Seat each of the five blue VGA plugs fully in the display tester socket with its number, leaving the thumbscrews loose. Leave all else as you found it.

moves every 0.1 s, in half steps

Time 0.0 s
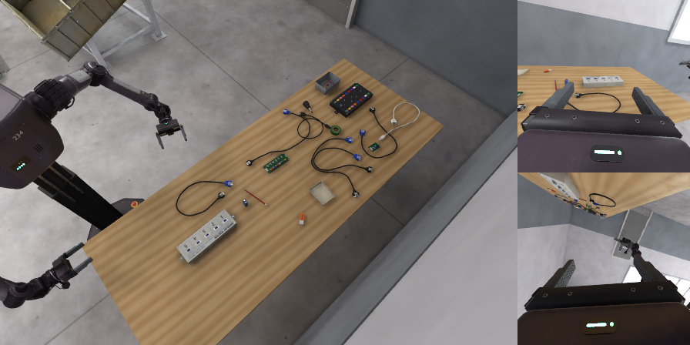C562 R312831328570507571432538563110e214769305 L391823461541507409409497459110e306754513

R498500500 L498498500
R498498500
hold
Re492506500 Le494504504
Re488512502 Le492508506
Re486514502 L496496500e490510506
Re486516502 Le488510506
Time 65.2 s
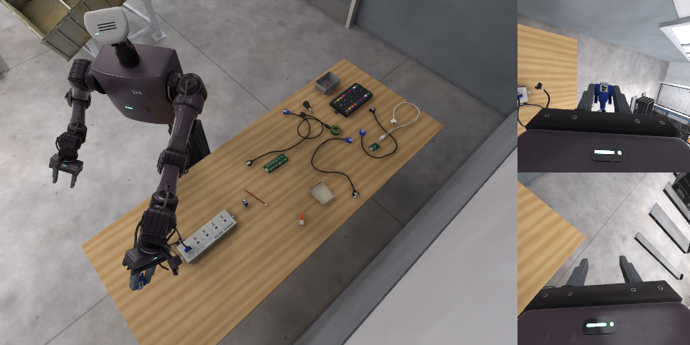C562 R283794392457577453410459516058e282778501 L412723277462574444444434451033e421734382

B513470453
B509479466
B505489482
hold
hold
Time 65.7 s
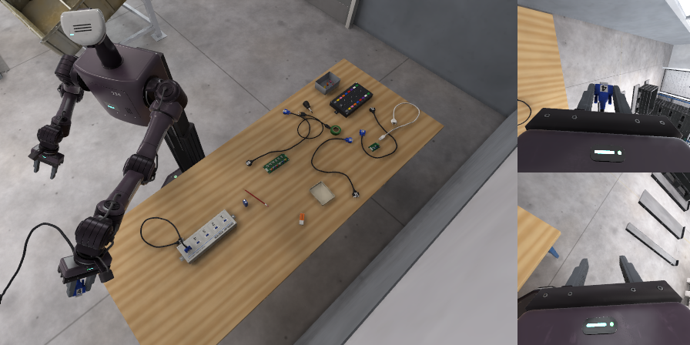C562 R263794402452577458412459526058e273777510 L378723273456574448439434457033e399734376

hold
hold
hold
hold
hold
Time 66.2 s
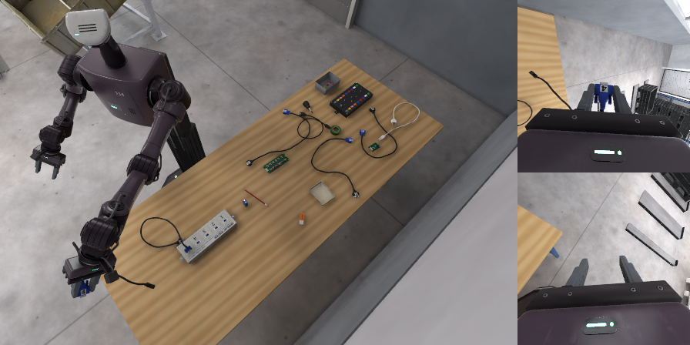C562 R265794401452577458413459525058e274778509 L380723273456573448439433457033e399734376

hold
hold
hold
hold
hold
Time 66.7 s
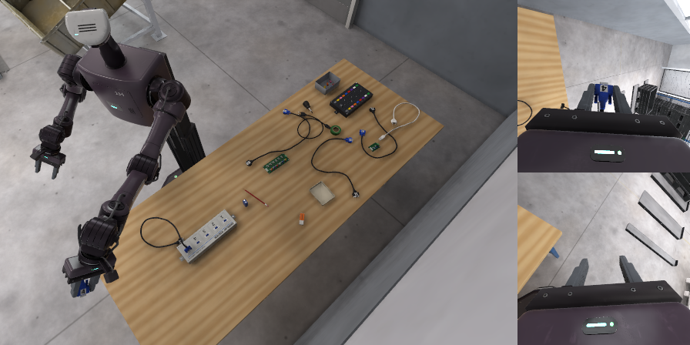C562 R265794401451577458413459525058e274778509 L380723273456573448439433457033e399734376

hold
hold
hold
hold
hold
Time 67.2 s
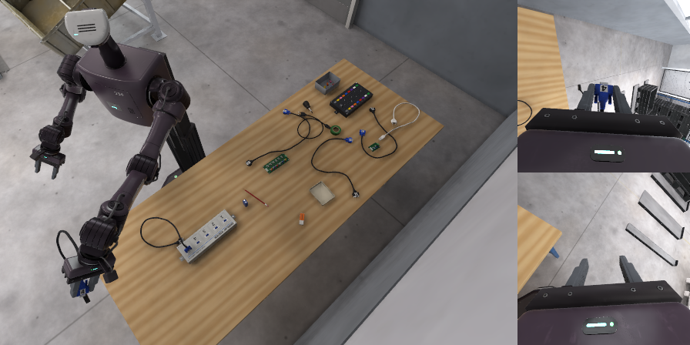C562 R264794401452577458413459525058e274778510 L380723273456573448439433457033e399734376

hold
hold
hold
hold
hold
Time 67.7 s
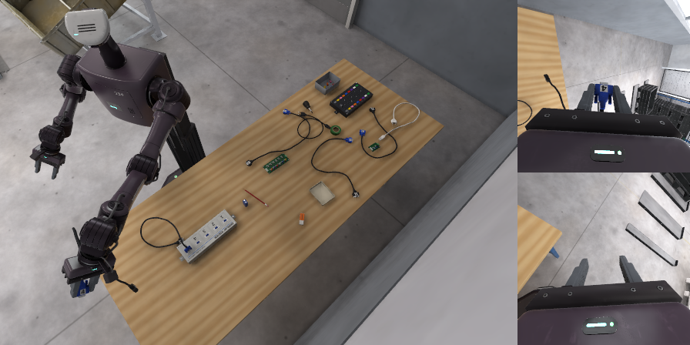C562 R264794401452577458413459525058e274778509 L380723273456573448439433457033e399734376

hold
hold
hold
hold
hold
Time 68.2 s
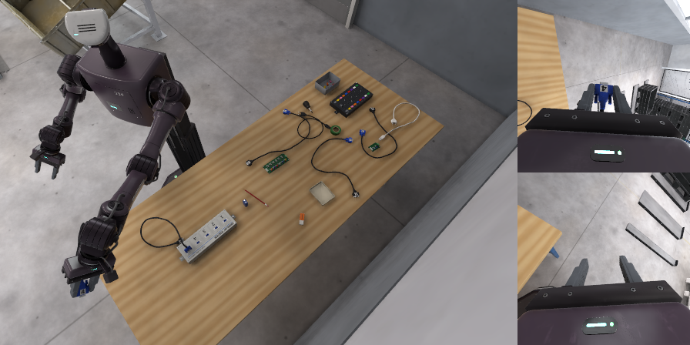C562 R264794401452577458413459525058e274778509 L380723273456573448439433457033e399734376

hold
hold
hold
hold
hold
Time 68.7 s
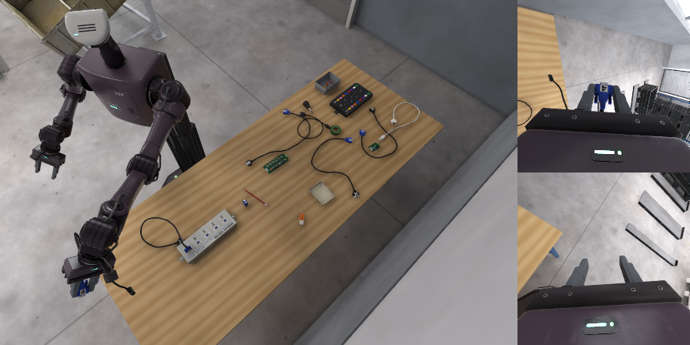C562 R265794401452577458413459525058e274778509 L380723273456573448439433457033e399734376

hold
hold
hold
hold
hold
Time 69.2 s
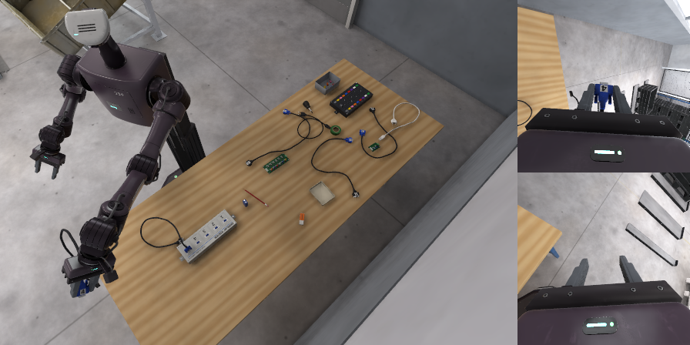C562 R264794401452577458413459525058e274778509 L380723273456573448439433457033e399734376

hold
hold
hold
hold
hold
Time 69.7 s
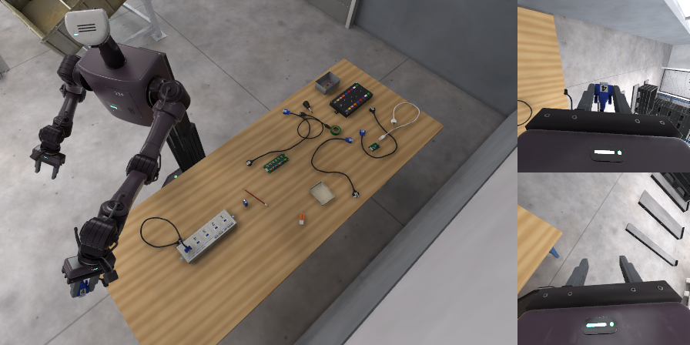C562 R264794401452577458413459525058e274778509 L380723273456573448439433457033e399734376

hold
hold
hold
hold
hold
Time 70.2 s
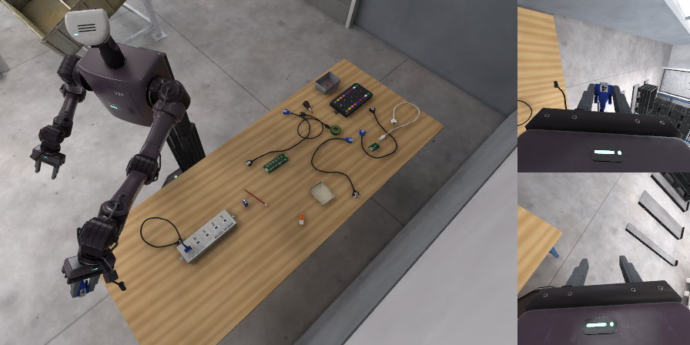C562 R265794401452577458413459525058e274778509 L380723273456573448439433457033e399734376

hold
hold
hold
hold
hold
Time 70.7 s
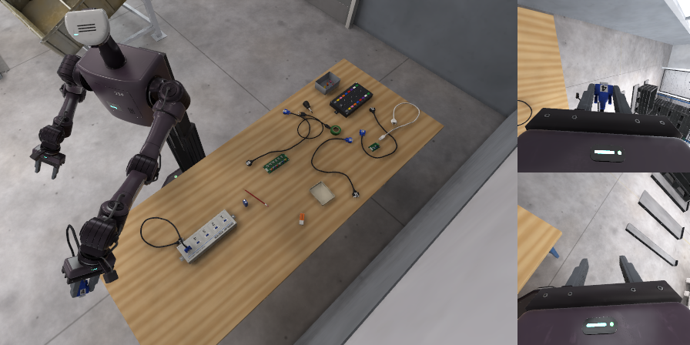C562 R264794401452577458413459525058e274778509 L380723273456573448439433457033e399734376

L506512508
L512530514
L522558522498504498500
L529582529498510492500
L533598533498518484500
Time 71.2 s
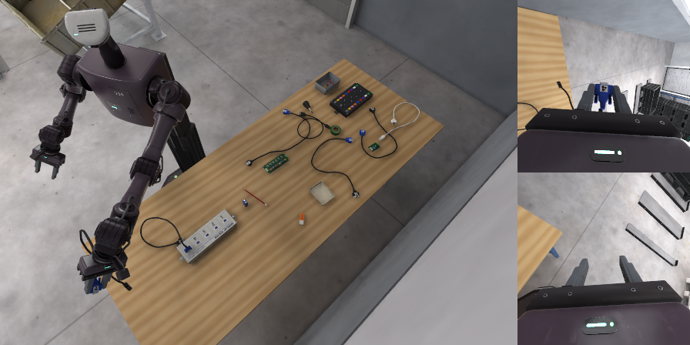C562 R264794401452577458413459525058e274778509 L384736277457574449435435460033e398745380

L535602537498524478500
L533598535497530472500
L531590533497536468500
L531586533501538468500
L533590535505536470500
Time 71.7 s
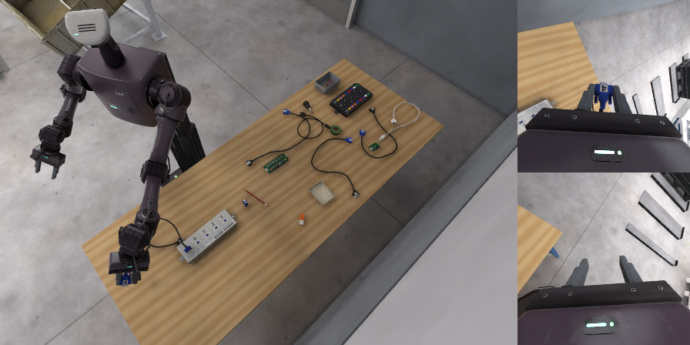C562 R265794401452577458413459525058e274778509 L393763286464584459412455485033e400760386

L535598539507528474500
L539606545510522478500
L541610551514516484500
L541610557516508488500
L541608563518502490500
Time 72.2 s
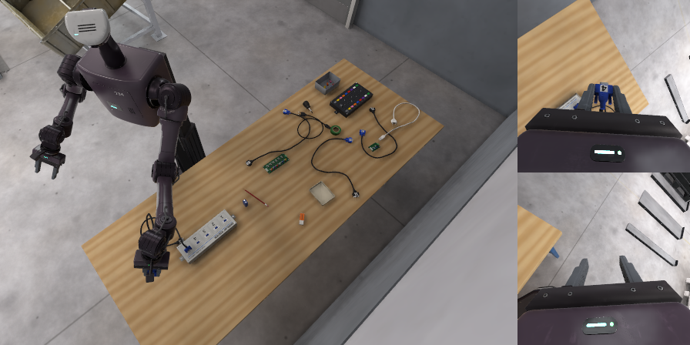C562 R265794401452577458413459525058e274778509 L403793298475593474403474500033e405772395

L543606569518498492500
L543602575518494496500
L540598579520490496500
L538592583522486496500
L538588587522482498500
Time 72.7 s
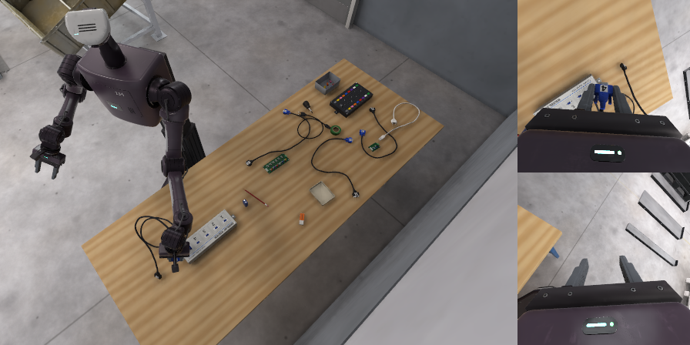C562 R265794401452577458413459525058e274778509 L415821319481598491403480488033e408784409

L536582587524476500500
L532576585526474501500
L527566573530470503500
L521556560534466503500
L515550548538466503500
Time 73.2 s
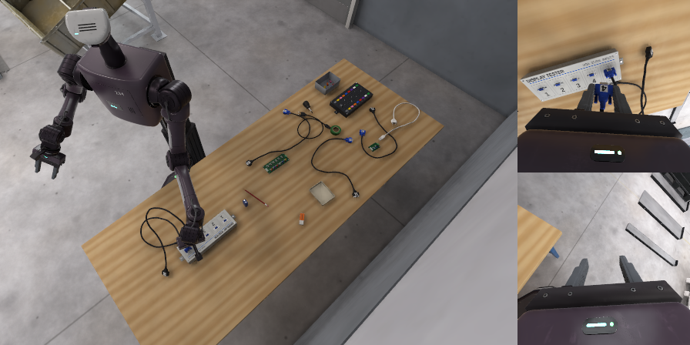C562 R265794402452577458413459525058e274778509 L423842339479597512410486458033e411789419

L511550540538468505500
L507554530536472507500
L504560522532476507500
L502558514524484504500
L502552506514490502500
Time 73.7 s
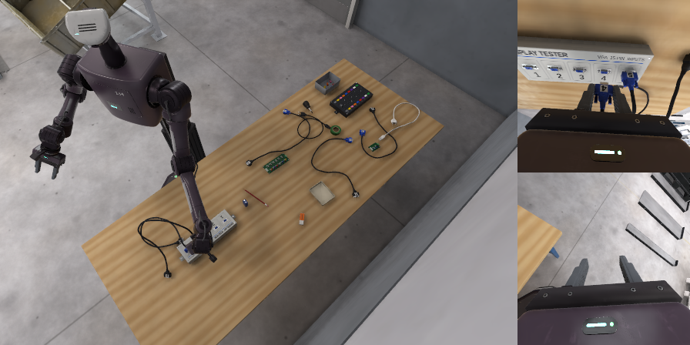C562 R265794401452577458413459525058e274778509 L424856347469589535424499436033e418786411

L500538502
L500522504
L500506502500500500500
L500500502
hold
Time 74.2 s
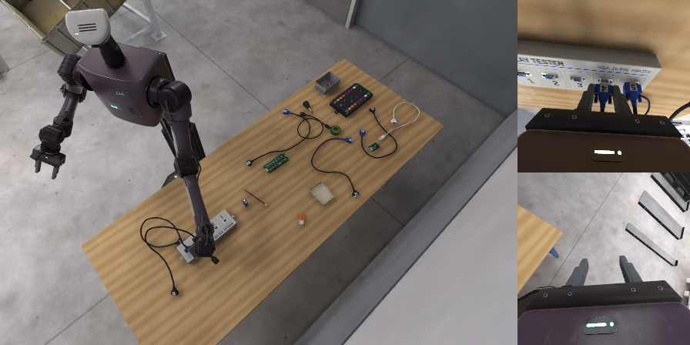C562 R265794401452577458413459525058e274778509 L425864347468587538425501433033e422784408

hold
hold
hold
L498496504
hold
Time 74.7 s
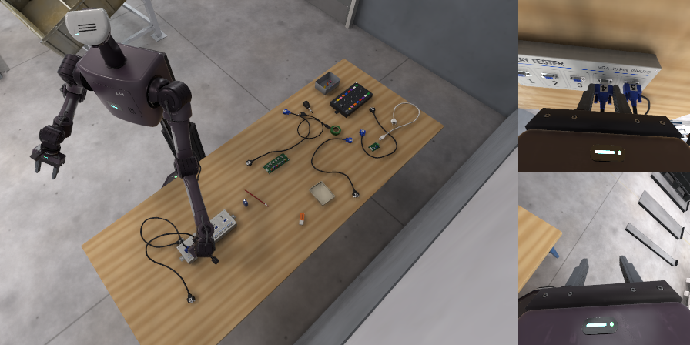C562 R265794401451577458413459525058e274778509 L425864347468587538425501433033e422785408

L498498502
hold
hold
hold
hold
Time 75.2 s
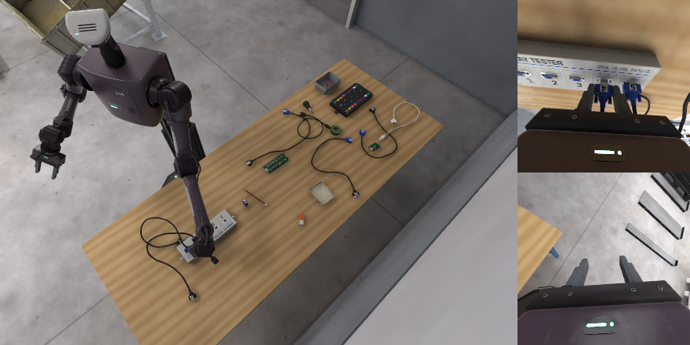C562 R265794401451577458413459525058e274778509 L424864347468587538425501433033e421785408

hold
hold
hold
hold
hold
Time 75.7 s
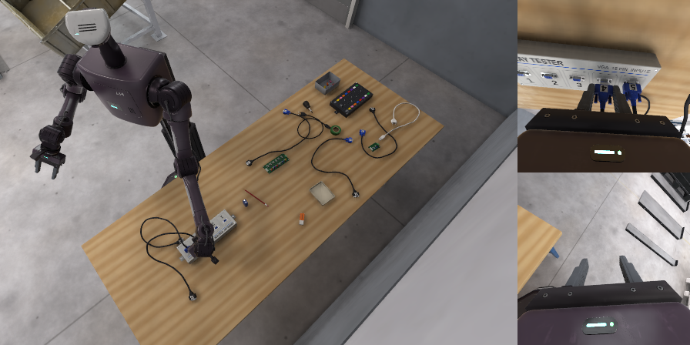C562 R265794401451577458413459525058e274778509 L424864347468587538425501433033e421785408

hold
L498498504500500502500
L498500506
L498500506
L500500504
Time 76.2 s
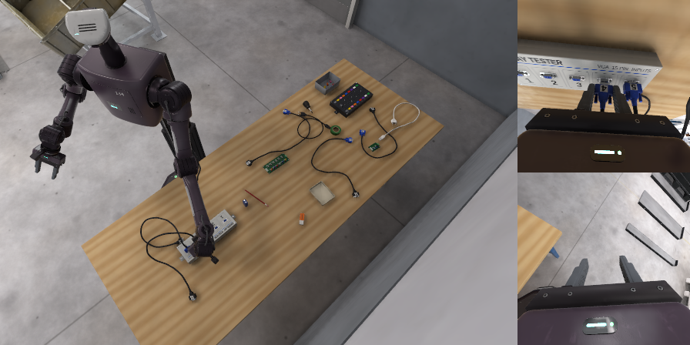C562 R265794401451577458413459525058e274778509 L424864347467586538425501433033e421785408

L500502502
L500506502
L500510502
L500514502
L500518502
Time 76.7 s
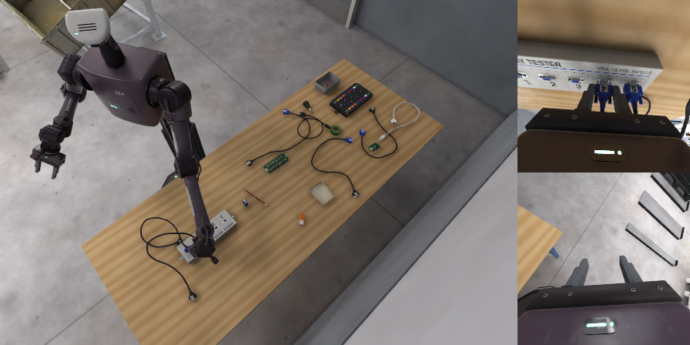C562 R264794402452577458413459525058e274778509 L424866347467586538425501434033e423784407

L500522502
L500522502498500500500
L500520502
hold
hold
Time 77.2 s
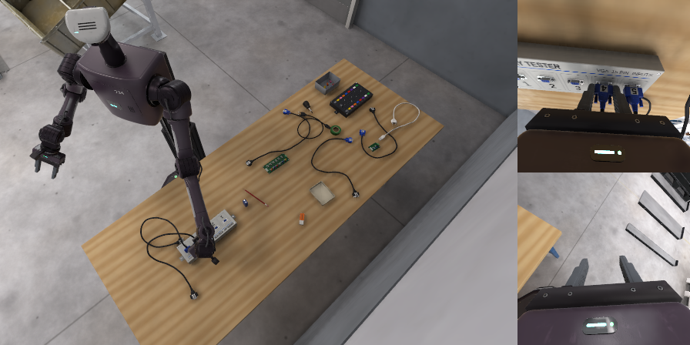C562 R264794402452577458413459525058e274778509 L424867347466586539425501434033e424782405

hold
L500512504
L500506504
L500498504
L500494504
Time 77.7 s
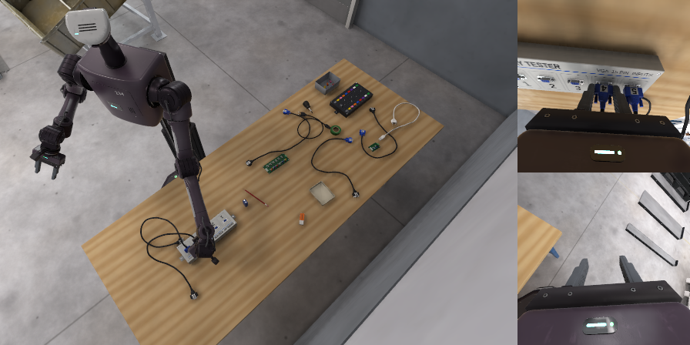C562 R265794401452577458413459525058e274778509 L424867347467586538425501434033e423784407

hold
hold
hold
L500494502
hold
